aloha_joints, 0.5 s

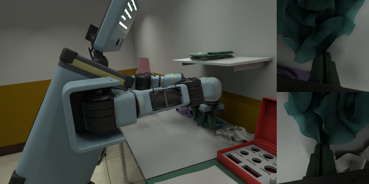R joints 119 -1 -107 35 104 -78 -39, 670 -57 30, 1 3 -100, 96 -27 0, 2. L joints 116 -3 -99 25 96 -82 -60, 685 86 29, 0 0 -100, -100 -3 0, 2. Torso joints 356. Base. Camera 1 -726 466, 36 90 -24, 92 -39 -10
[2.025, -0.055, -1.720, 0.439, 1.669, -1.435, -1.045, 0.02, 2.081, -0.022, -1.866, 0.619, 1.815, -1.358, -0.681, 0.02, 0.356, 0.000, 0.000, 0.000]

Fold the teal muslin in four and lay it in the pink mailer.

[2.028, -0.045, -1.720, 0.460, 1.668, -1.434, -1.034, 0.03, 2.082, -0.022, -1.867, 0.622, 1.815, -1.358, -0.678, 0.03, 0.356, -0.009, 0.006, -0.012]
